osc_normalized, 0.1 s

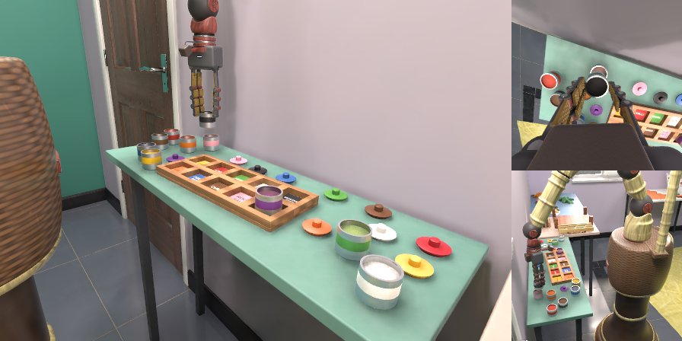R 605 168 126, 2 2 -100, 44 -90 0, 49. Camera 184 -646 275, 56 75 -35, 81 -59 4

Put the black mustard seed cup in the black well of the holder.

[-0.012, -0.145, 0.002, 0.000, 0.000, 0.000, 0.32]
